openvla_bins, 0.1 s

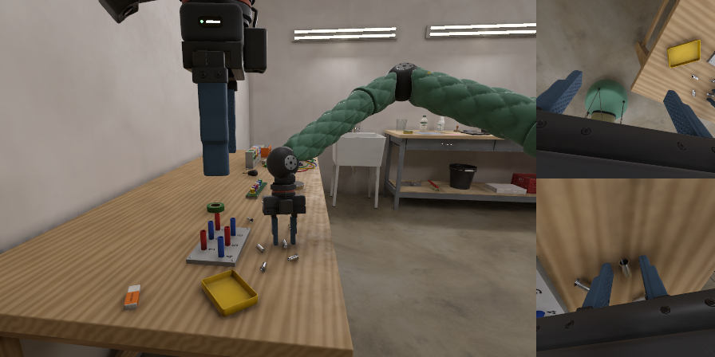R 44 166 791, 2 100 5, 99 -3 12, 36. L -47 -29 302, 0 97 24, -6 -24 97, 110. Camera 371, 0 -97 -25

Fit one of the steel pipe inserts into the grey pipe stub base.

128 128 128 127 128 127 0 128 128 128 128 128 128 255
